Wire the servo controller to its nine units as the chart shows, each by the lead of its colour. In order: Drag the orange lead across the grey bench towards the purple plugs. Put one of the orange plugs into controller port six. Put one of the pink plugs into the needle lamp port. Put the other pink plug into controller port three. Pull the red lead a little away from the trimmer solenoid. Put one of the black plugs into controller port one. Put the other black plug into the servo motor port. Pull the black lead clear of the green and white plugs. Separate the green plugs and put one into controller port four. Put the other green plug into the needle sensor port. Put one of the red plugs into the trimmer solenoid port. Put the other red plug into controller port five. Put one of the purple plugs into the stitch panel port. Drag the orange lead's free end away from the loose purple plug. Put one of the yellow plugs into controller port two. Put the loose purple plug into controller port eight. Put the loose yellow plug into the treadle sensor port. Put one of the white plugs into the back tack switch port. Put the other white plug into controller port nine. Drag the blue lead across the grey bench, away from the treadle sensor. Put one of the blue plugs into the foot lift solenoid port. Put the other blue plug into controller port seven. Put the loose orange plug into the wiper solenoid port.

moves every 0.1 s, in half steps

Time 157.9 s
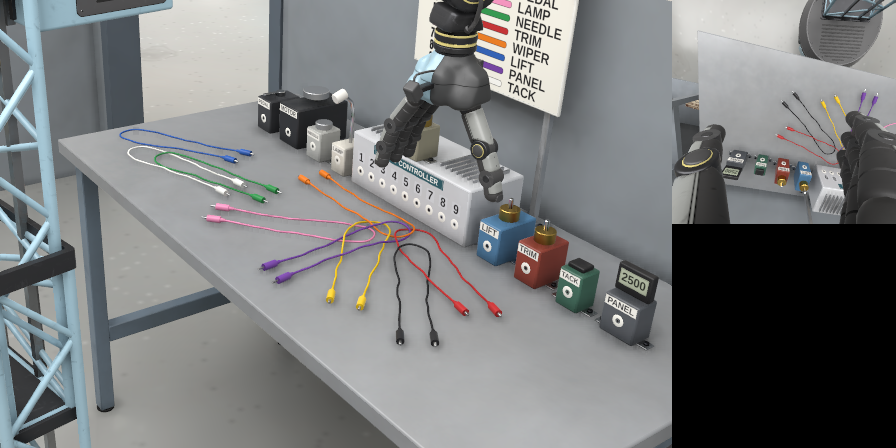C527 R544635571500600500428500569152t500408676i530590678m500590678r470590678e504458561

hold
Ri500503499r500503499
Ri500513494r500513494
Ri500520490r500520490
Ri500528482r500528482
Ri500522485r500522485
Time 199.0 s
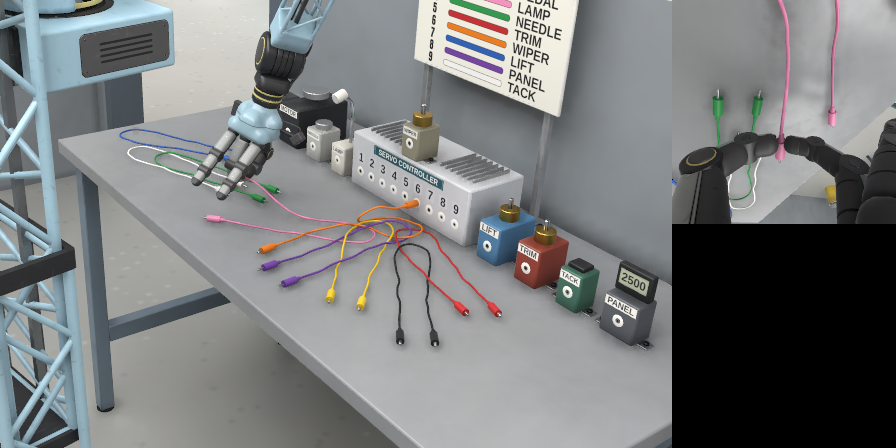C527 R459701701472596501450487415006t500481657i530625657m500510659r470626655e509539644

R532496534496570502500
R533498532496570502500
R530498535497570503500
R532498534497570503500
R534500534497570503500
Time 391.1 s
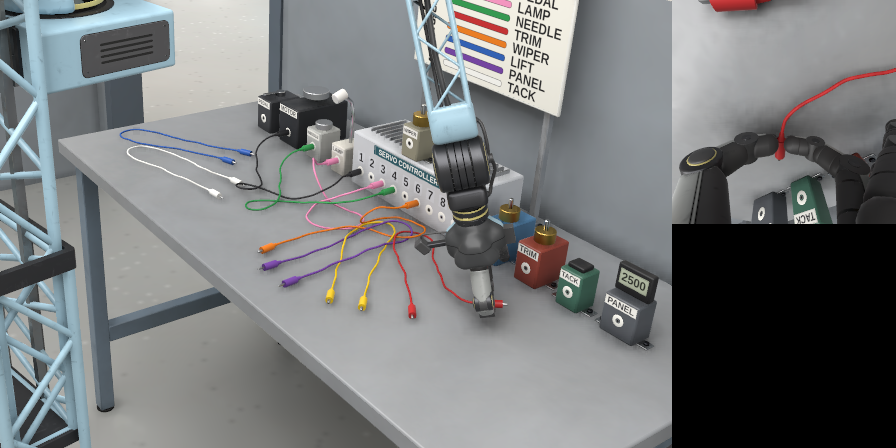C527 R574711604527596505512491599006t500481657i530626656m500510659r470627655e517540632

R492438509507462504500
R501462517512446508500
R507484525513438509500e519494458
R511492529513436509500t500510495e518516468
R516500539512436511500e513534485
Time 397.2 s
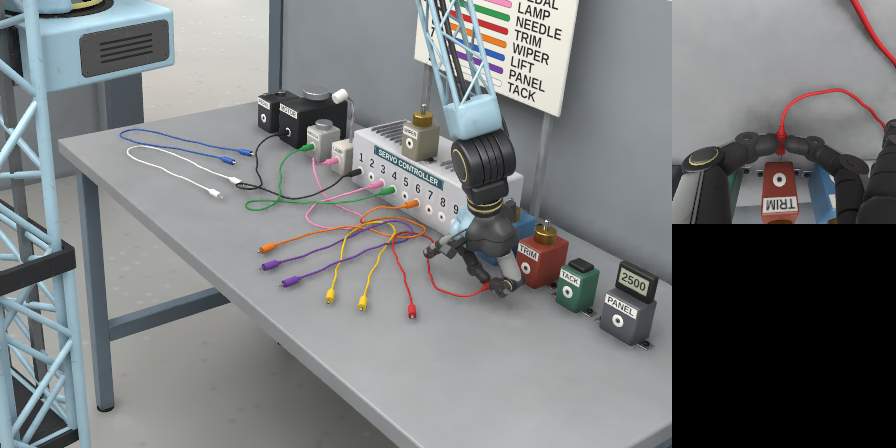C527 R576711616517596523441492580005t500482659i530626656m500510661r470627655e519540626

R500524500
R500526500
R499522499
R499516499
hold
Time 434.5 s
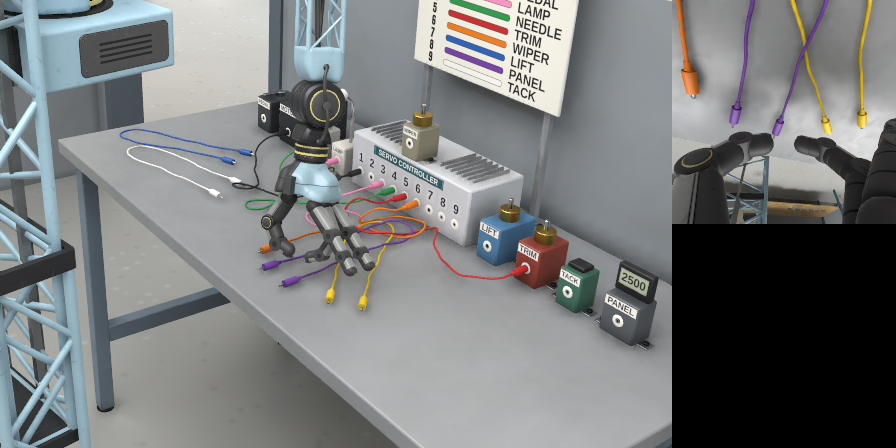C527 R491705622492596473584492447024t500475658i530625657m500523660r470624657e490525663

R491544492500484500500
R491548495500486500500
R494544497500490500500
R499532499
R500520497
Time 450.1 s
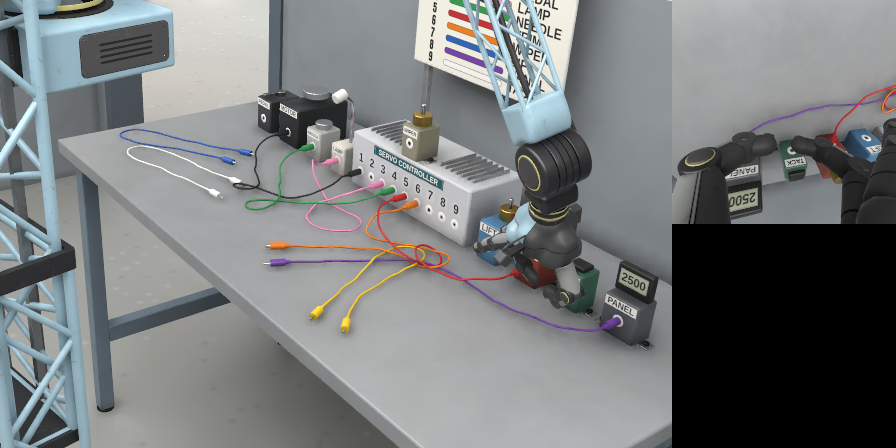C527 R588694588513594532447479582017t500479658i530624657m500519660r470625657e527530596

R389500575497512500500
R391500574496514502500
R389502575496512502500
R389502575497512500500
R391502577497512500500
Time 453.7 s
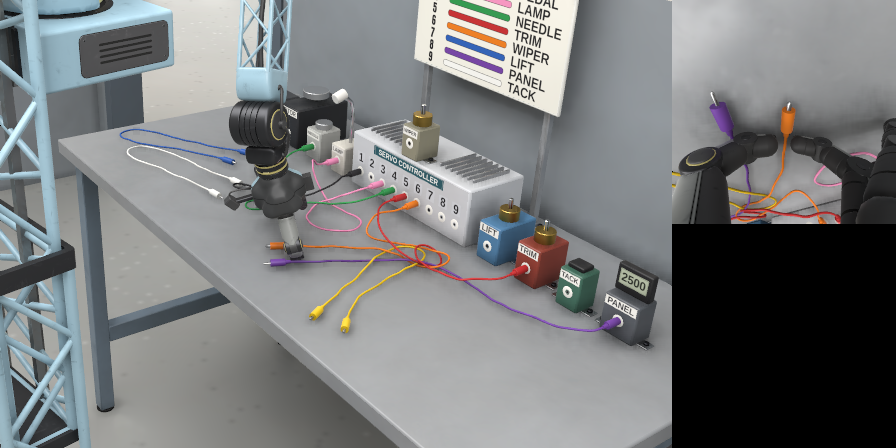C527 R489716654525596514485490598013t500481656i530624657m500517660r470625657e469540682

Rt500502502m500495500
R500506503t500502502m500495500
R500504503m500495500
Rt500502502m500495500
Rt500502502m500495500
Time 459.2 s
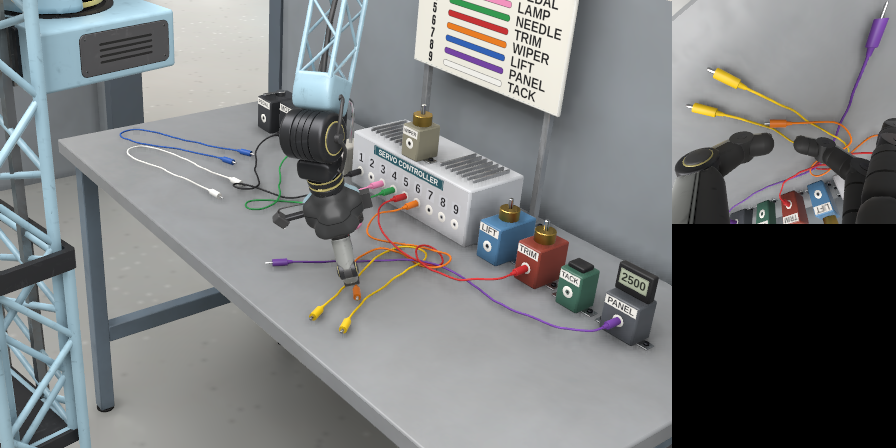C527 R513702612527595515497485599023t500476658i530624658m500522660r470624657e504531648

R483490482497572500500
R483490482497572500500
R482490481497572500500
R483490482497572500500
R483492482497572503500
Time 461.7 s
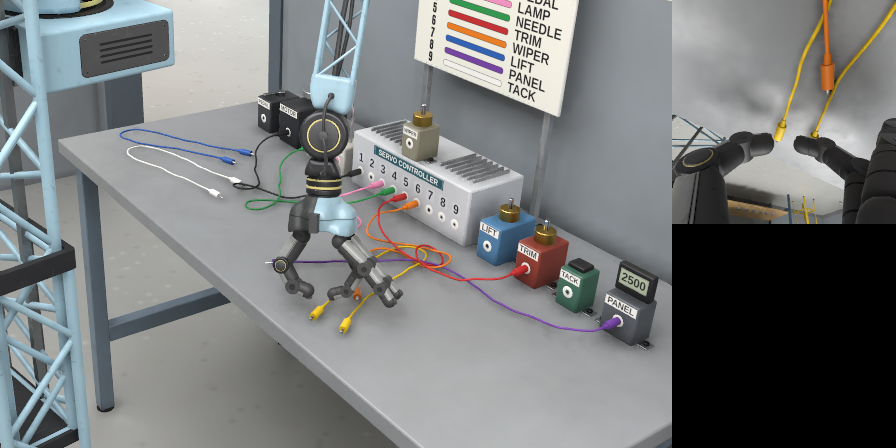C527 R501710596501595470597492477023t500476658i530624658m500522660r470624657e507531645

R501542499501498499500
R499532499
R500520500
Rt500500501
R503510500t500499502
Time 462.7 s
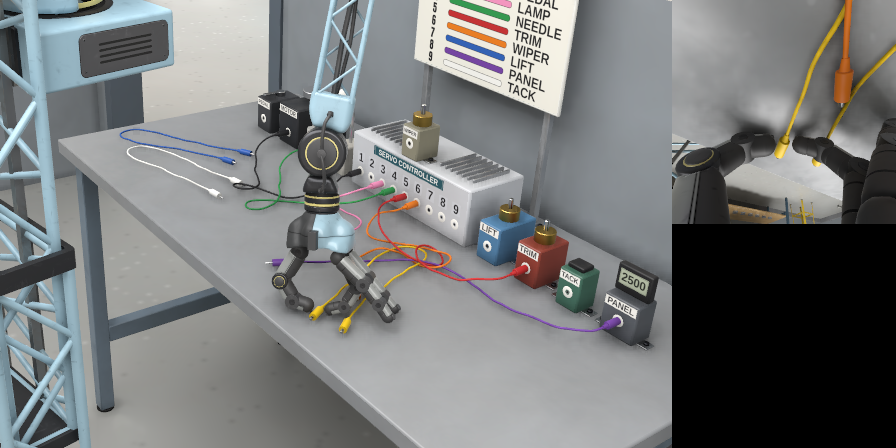C527 R501716596501596472597492478018t500478656i530624658m500519660r470624657e510537643

R501504501t500503502m500495500
R501506501t500503501m500495500
R503508500m500495500
Rt500502502m500495500
Rt500500501i500500499m500496498r500499501
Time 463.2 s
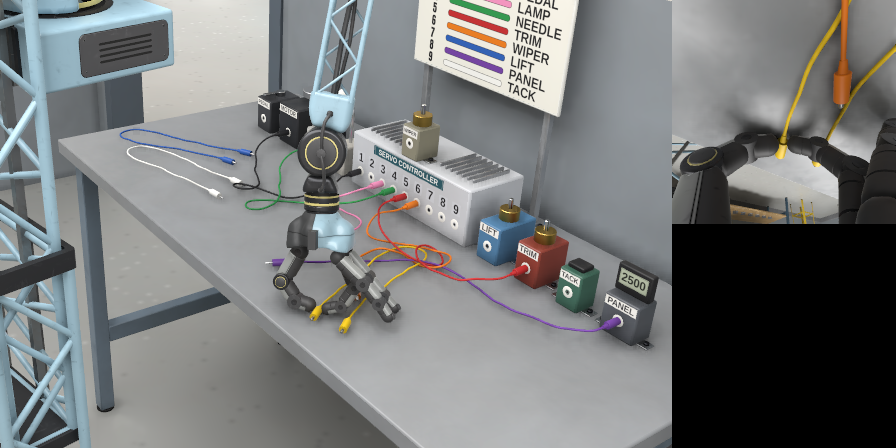C527 R501716597502596471597492478009t500482656i530624658m500514661r470624657e509537643

Rt500505497i500497502m500487492r500497503
Rt500511494i500494505m500479486r500494505
Rt500512494i500493506m500478486r500492506
Rt500514494i500493505r500492506
Ri500493505m500478487r500492506
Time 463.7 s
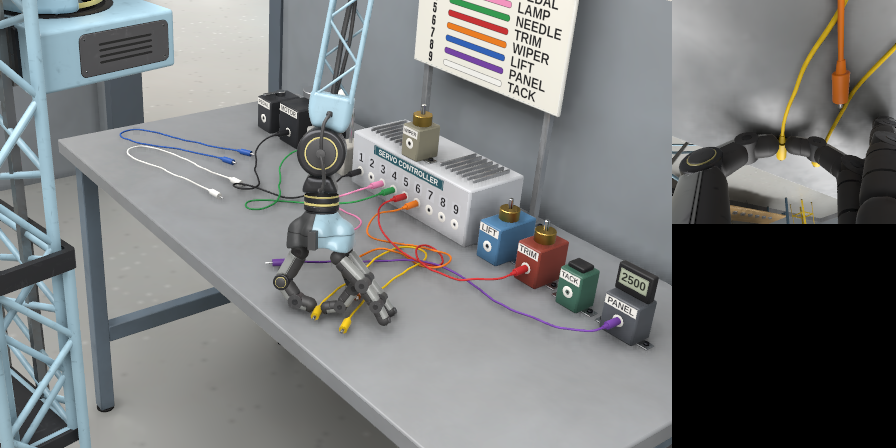C527 R501716597502596471597491478006t500482656i530616664m500512659r470616663e509538643

Ri500493505r500492505
Ri500492506r500492505
Ri500505496r500505497
Ri500513489r500511493
Ri500510491r500511492
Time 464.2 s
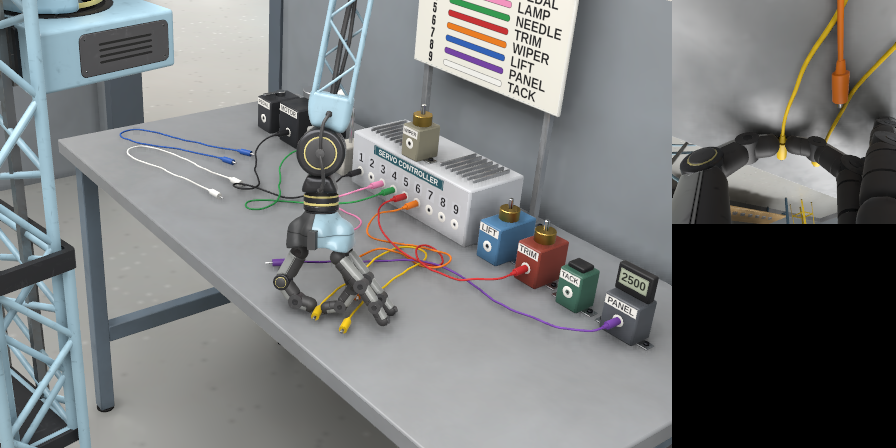C527 R501716597502596471597491478006t500482656i530620661m500512659r470617663e509537643

Rt500511495i500509492r500511491
Ri500505495
Ri500503497
hold
hold
hold
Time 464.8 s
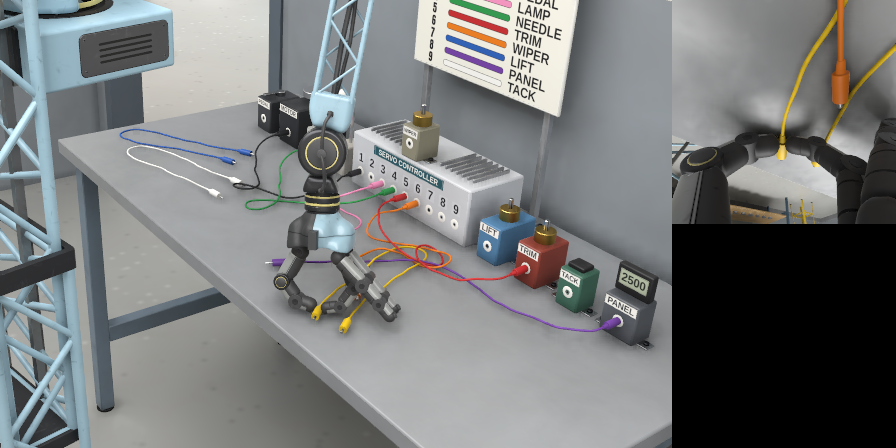C527 R501716597502596471597492478006t500482656i530622659m500512659r470626655e509537643

hold
R501488499
R500466500
R500430500499498499500i500503497
R499400501
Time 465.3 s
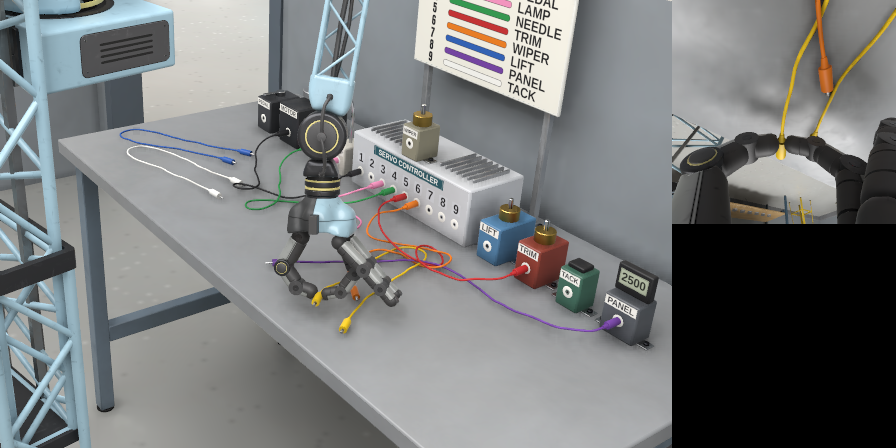C527 R502706597503596471597491479006t500482657i530622659m500511660r470626655e507530644

R500384506500496500500t500511495
R503380511499492501500
R508382526499482501500t500510495
R511390545501472501500
R515406562501460501500
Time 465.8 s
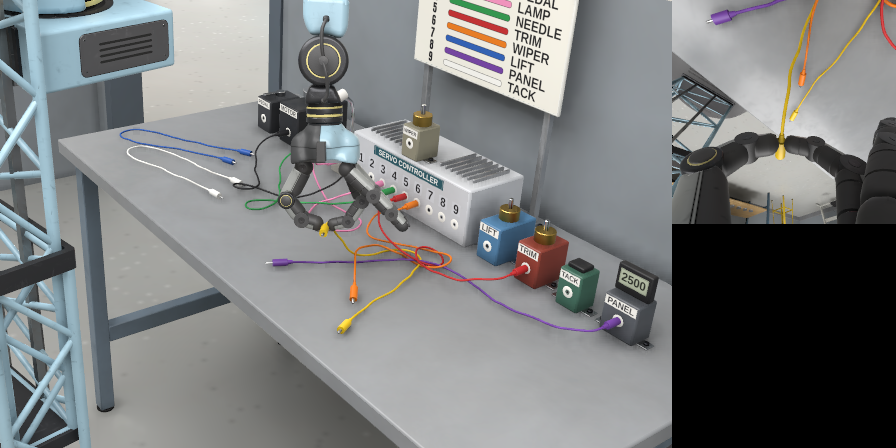C527 R504676604507596473599491494006t500481657i530622660m500510660r470626655e491500647

R522422571500450503500
R523438582502444504500
R523450588502442504500
R522464587500440503500
R515476591500438503500
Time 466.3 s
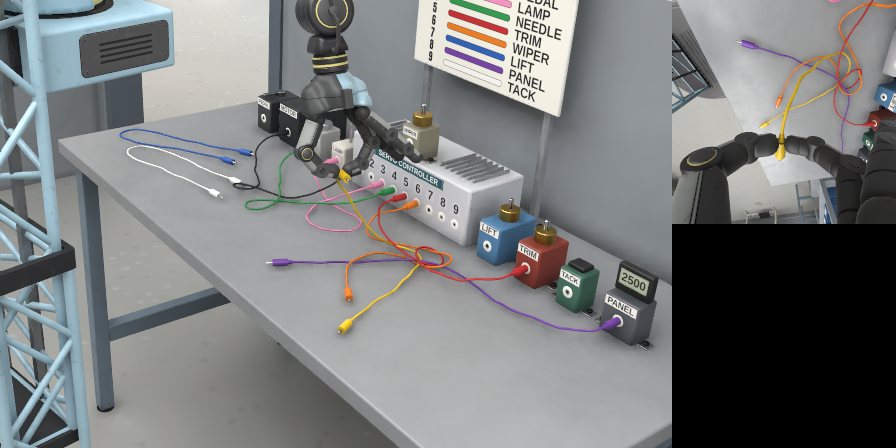C527 R509663625516597481589494545006t500481657i530622660m500510660r470626655e472485654

R508488593503438503500
R505496593503438503500
R500508589502438504500
R495518592500438506500
R492526592502440504500
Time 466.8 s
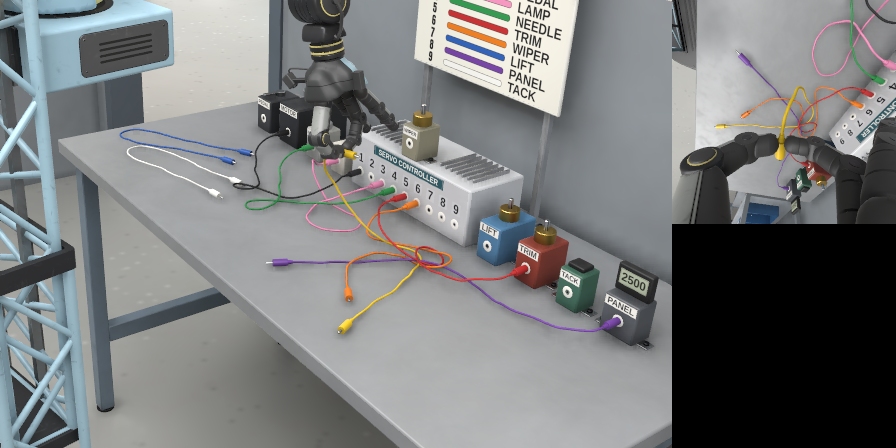C527 R510664650520598492551496586006t500481657i530622660m500510660r470626655e466484657

R491530591502440504500
R489536590502440504500
R486540590499442504500
R488544588500442503500
R488548588500442503500
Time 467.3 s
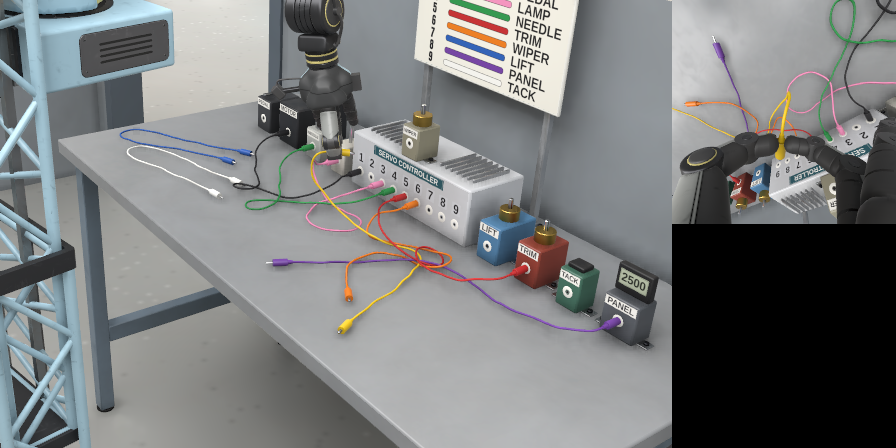C527 R507674674518598502499498600006t500481657i530622660m500510660r470626655e467493664

R489554584499444504500
R489560584499444504500
R489566581500446503500
R492570581499448501500
R503574581499454501500
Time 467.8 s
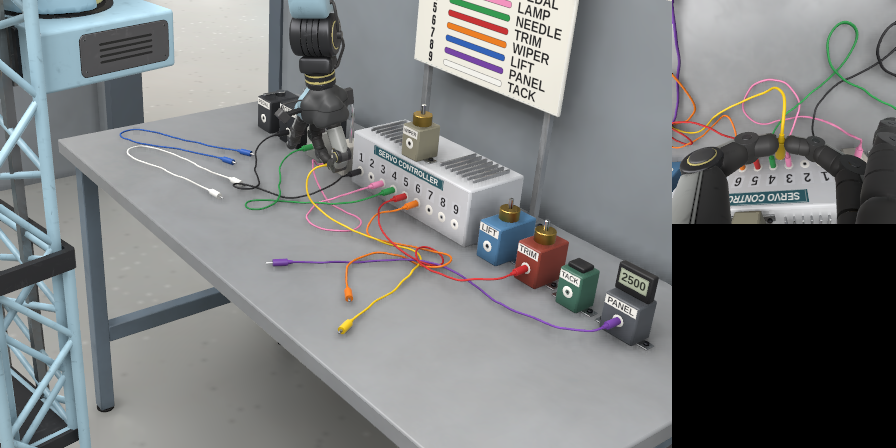C527 R504691696513599507451500587006t500481657i530622660m500510660r470626655e472509670

R517574580499460501500
R536560570501474501500
R547544556501486501500
R544528537
R531516522
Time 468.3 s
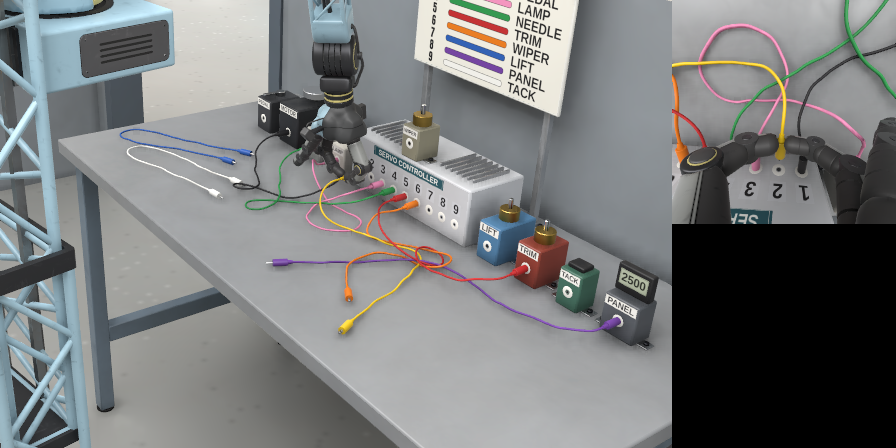C527 R513705711510599508437500577006t500481657i530622660m500510660r470626655e482528670

R515506511
hold
hold
hold
hold
R510504507500498500500
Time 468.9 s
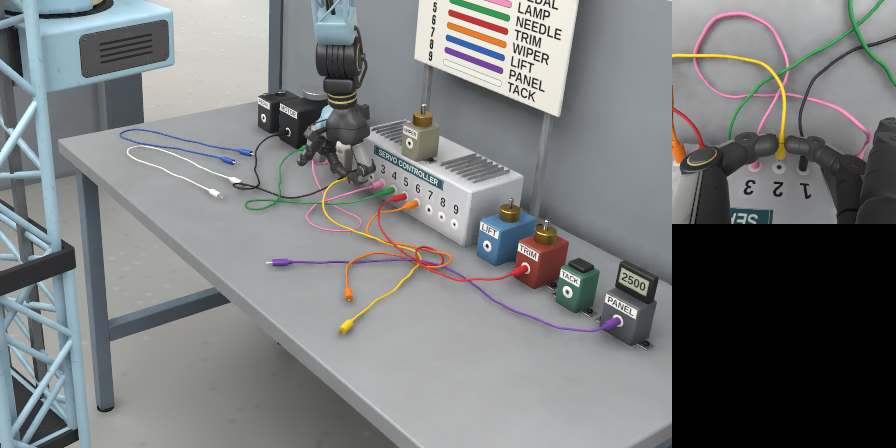C527 R514705712511599509437500578006t500481657i530622660m500510660r470626655e484529669

R519506515
R521506513
R515502511
R509498508
R506498505
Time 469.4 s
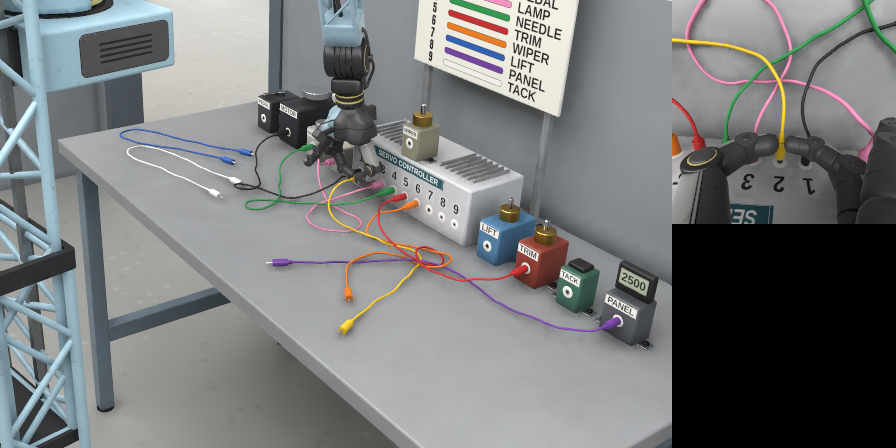C527 R518706715510599509436500577006t500481657i530622660m500510660r470626655e486532668

hold
hold
hold
R500502503
R503506505
R505506507
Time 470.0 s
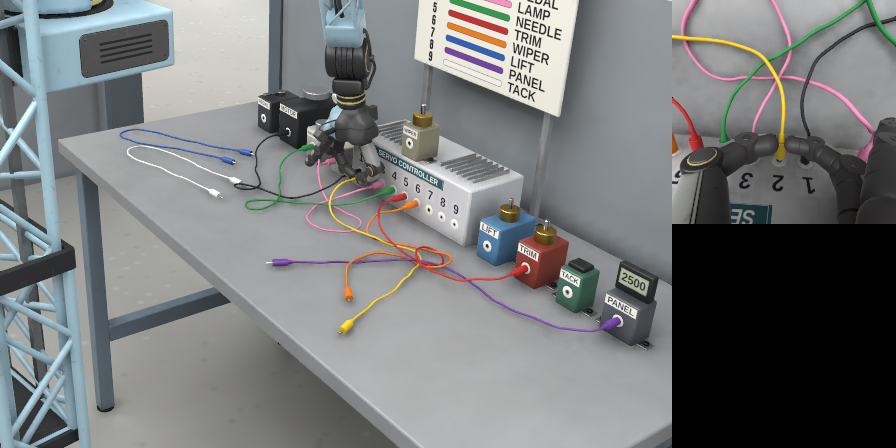C527 R519707716510599509436500577006t500481657i530622660m500510660r470626655e487533668

R504504504
R504502504
R506500503
R506500503
R507500504e499502501
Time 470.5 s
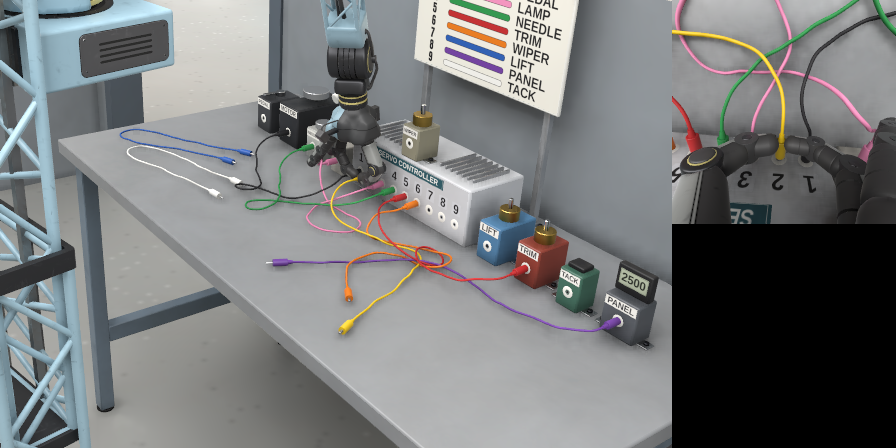C527 R520707717510599508436500577006t500481657i530622660m500510659r470626655e487534667

R507500507
R509500508
R509500508
R510500509
hold
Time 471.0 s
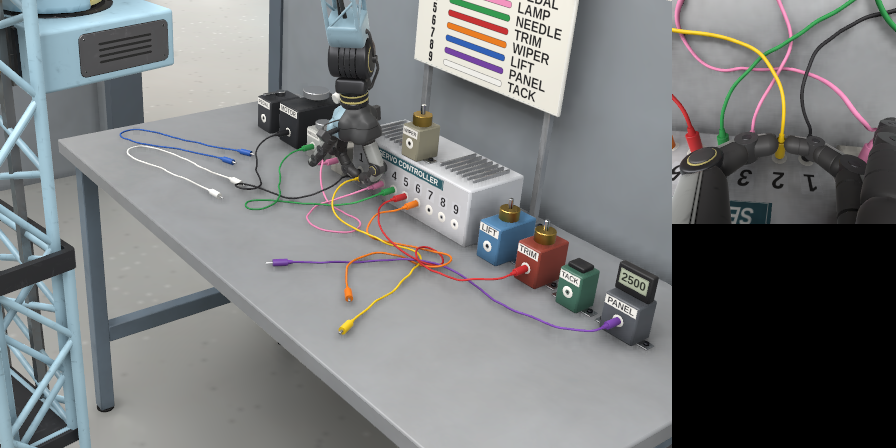C527 R521707717510599508436500577006t500481658i530622660m500510659r470626655e487535668

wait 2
R504500504t500501501i500504496m500507501r500499501
R500500500t500500501m500509501
R499500499m500511500r500498501
R497502497501500499500i500504496m500508500r500499501
R492506490507502493500t500499500m500506501r500498501
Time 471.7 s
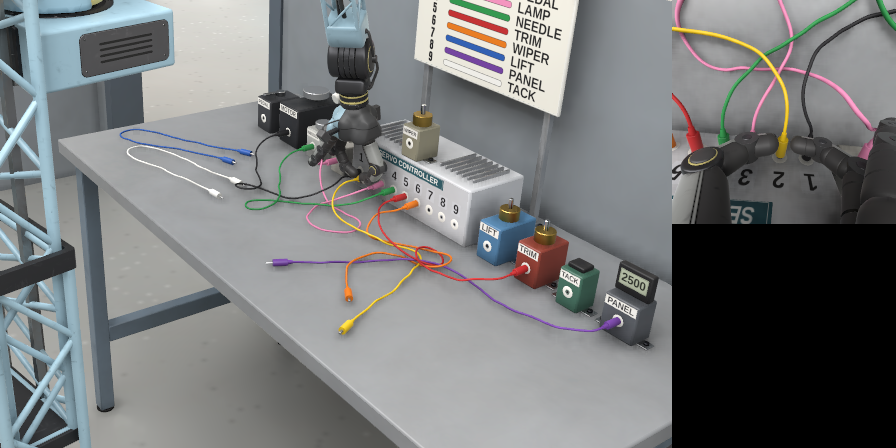C527 R521707717511599509436500577014t500481658i530622659m500519659r470625657e486534668

R486510485515504484500m500503501
R488508484515504481500m500500501r500499500
R492502490509502487500i500505495m500497500r500501499
Ri500506494m500496500
Ri500505495m500496500r500501500
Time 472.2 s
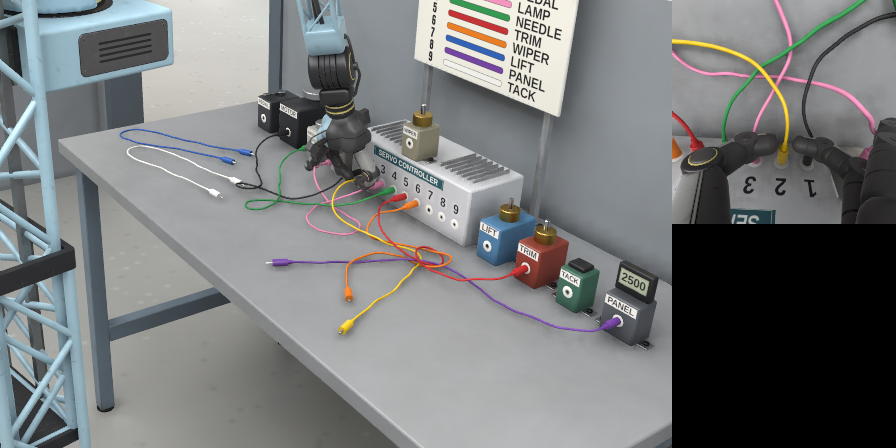C527 R519708714522596517438500579015t500481658i530623659m500519660r470624657e473533678

Ri500504496
hold
Rt500501500i500502498m500498500
R503502500t500504500m500495500
R501502501m500495500
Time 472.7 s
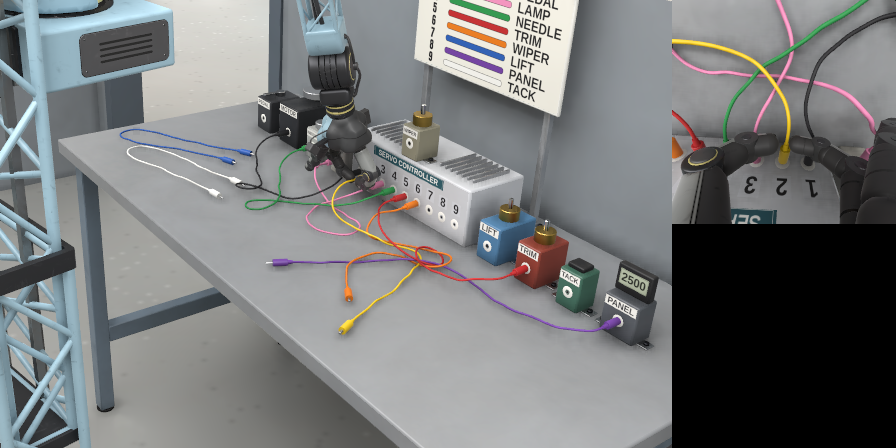C527 R519708714522596517438500579011t500482658i530623659m500516660r470625657e473533678

Rt500504500i500502498m500495500
R503500503t500504500m500494500
R506500503t500504500m500494500
R507502504t500499500m500499499
R509502505t500506497i500501499m500490494r500498502
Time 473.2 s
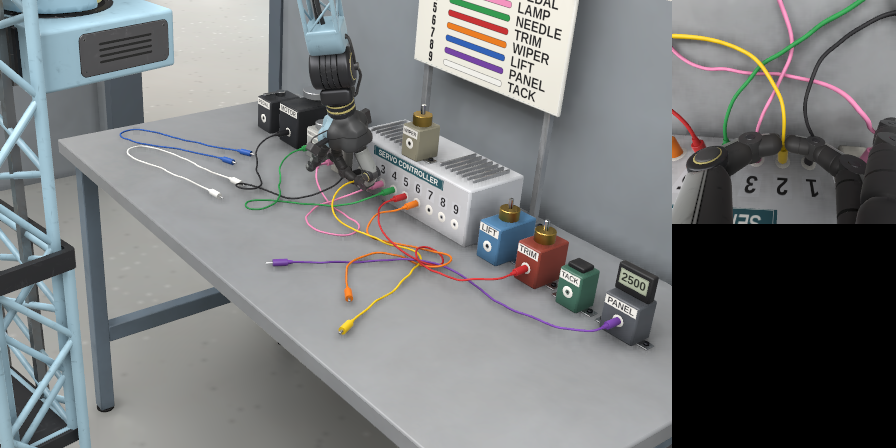C527 R519708714522596517438500579002t500485658i530622660m500511661r470625657e473533678

R513502509t500512493i500498502m500481487r500495505
R515502511t500516490i500494505m500475483r500492507
R516500512i500492506r500492507
Ri500491507r500492506
R515500511i500492505r500491506
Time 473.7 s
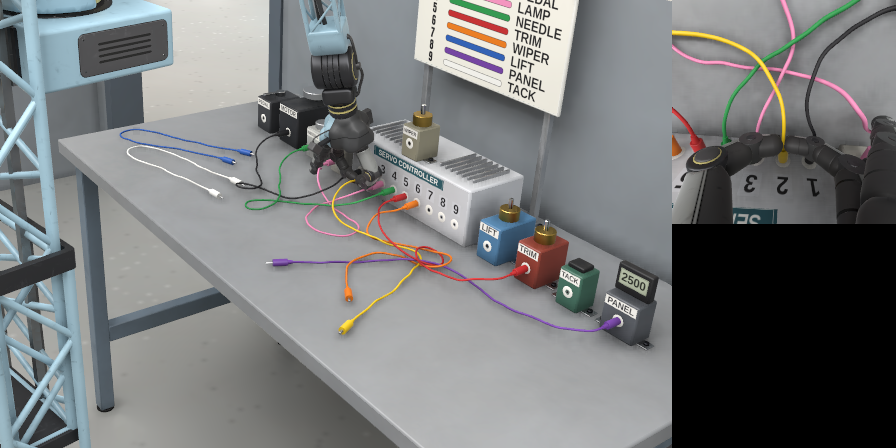C527 R520708715522596516438500578000t500486657i530614666m500510660r470617664e474533677

Ri500492505r500492506
Ri500495504r500492505
Ri500492505r500492505
Rr500494504
Ri500496502r500492505
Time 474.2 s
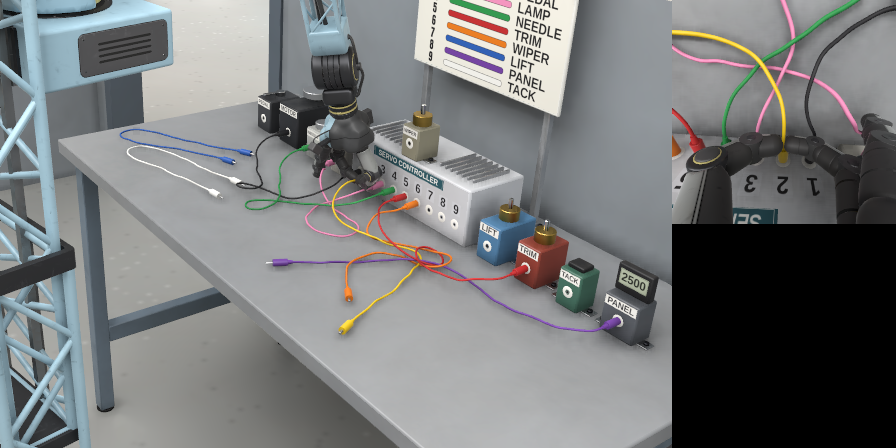C527 R520708715521596517438500578000t500486657i530605672m500510660r470611668e475533677

Ri500497501r500492505
Ri500497501
R513504512i500495502
R512506514i500494503r500493504
Ri500494503r500495503
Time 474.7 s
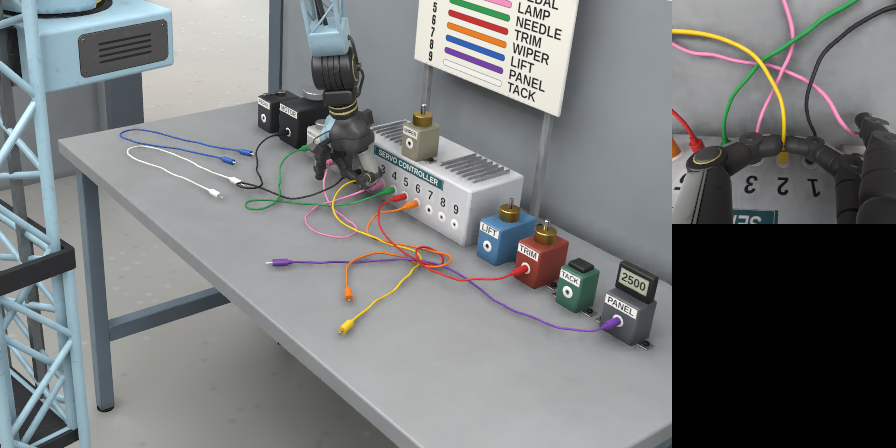C527 R520708715522596517438500579000t500487657i530599674m500510660r470604672e475534677

R514504515
Rr500496502
hold
hold
R514504515
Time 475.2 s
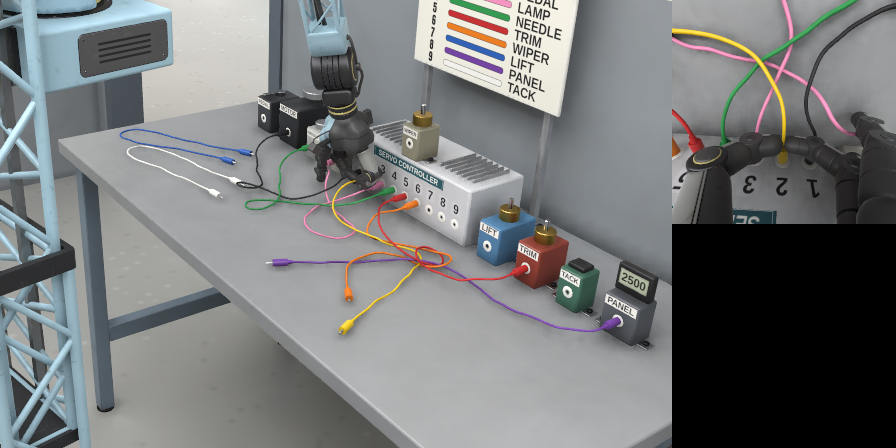C527 R520708715522596516438501578000t500486657i530596676m500510659r470601674e474534677

Rr500497501
R515504516
Rr500496502
R515504516r500495502
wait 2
R515506516
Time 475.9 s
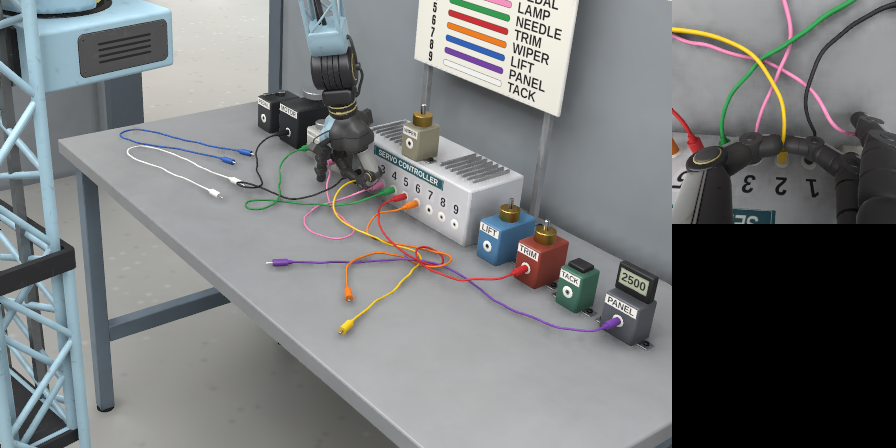C527 R520708716522596516438501578000t500486657i530595676m500509659r470599674e474534677

R514506518
hold
R517506518
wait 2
R509504514
R502502510
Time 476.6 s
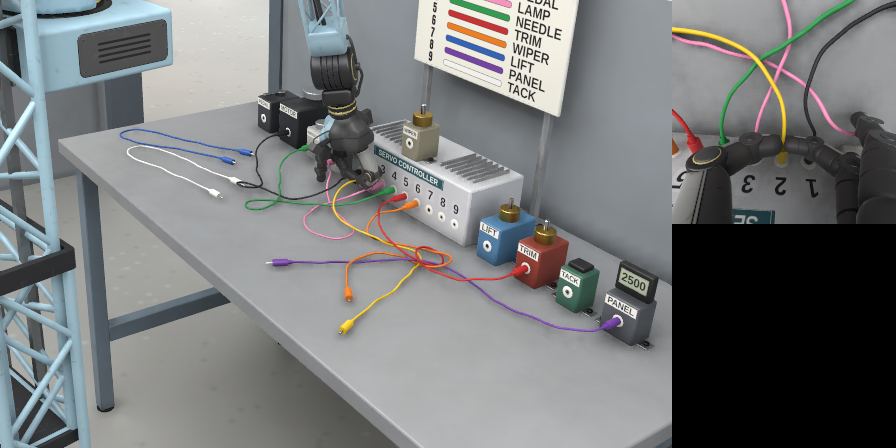C527 R520708716522596517438501578000t500486657i530595676m500509659r470599674e474534678

R496500504
R492502500
R493502499
hold
R500502503
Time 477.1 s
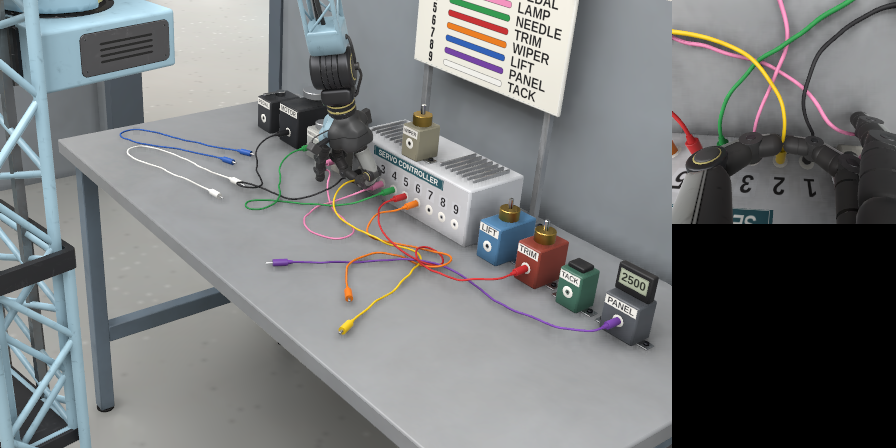C527 R519708716522596517438501578000t500486657i530595676m500509659r470597675e473533678

R506504505
R509504508
R513504512
R516504515
R518504516
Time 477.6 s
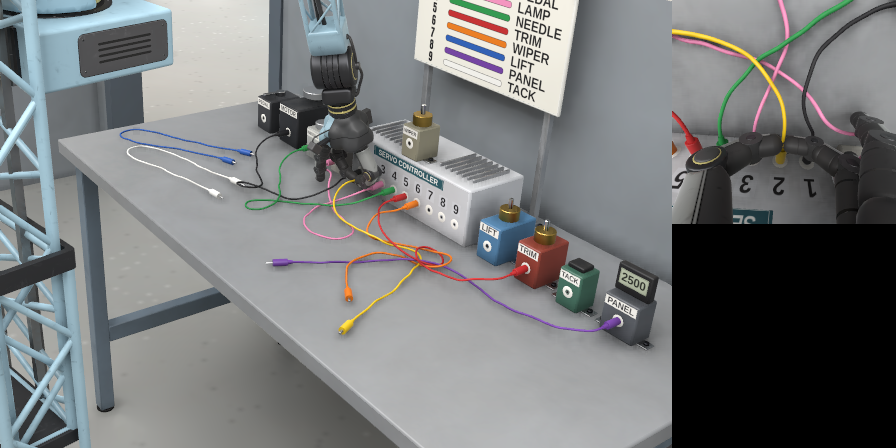C527 R520708716522596516438501578000t500486657i530595676m500509659r470597675e474534677

R518504516
hold
hold
R509502508t500514492i500502499m500479486r500501500
R503500500t500506496i500514492m500490493r500506497
